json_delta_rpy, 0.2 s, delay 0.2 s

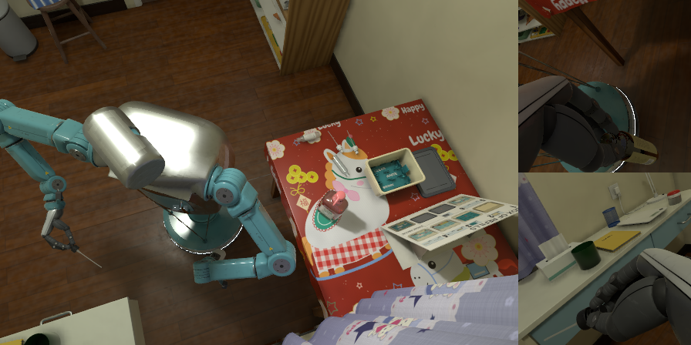R 398 -283 846, 38 82 -43, 91 -42 0, 4, tips 15 35 124, 22 54 126, 5 56 125. L 293 230 655, 26 -4 -97, 96 -6 26, 12, tips 15 -30 124, 21 -56 126, 4 -58 124. Base. Camera 400 402 2061, -37 -9 -93, -30 95 3

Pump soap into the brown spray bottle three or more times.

{"right": {"grip": 0.00}, "left": {"position": {"x": 11.4, "y": -5.7, "z": 18.9}, "rotation": {"roll": -1.7, "pitch": 0.4, "yaw": 8.1}, "grip": 0.00}}
